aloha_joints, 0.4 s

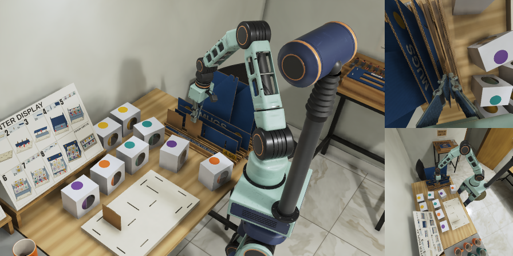R joints 49 40 9 104 -4 33 -25, 420 -327 109, 9 1 -100, 24 97 3, 3. Torso joints 444. Base. Camera -108 1189 1388, 26 -72 -64, -91 -40 9
[0.851, 0.694, 0.154, 1.810, -0.066, 0.585, -0.439, 0.02, 0.444, 0.000, 0.000, 0.000]

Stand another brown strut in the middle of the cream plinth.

[0.731, 0.486, 0.151, 1.925, -0.065, 0.669, -0.319, 0.00, 0.444, 0.000, 0.000, 0.000]
